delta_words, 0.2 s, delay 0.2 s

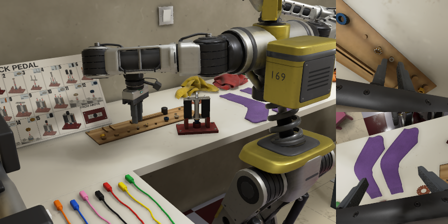R 383 295 1378, 0 100 0, -82 0 -57, 110. L -129 477 1192, 0 100 0, -44 0 -90, 22. Base. Camera 1347, -1 36 93, 100 3 0

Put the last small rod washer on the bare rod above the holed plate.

R right 0 L right 1 down 7 tipaway 0 B500500500
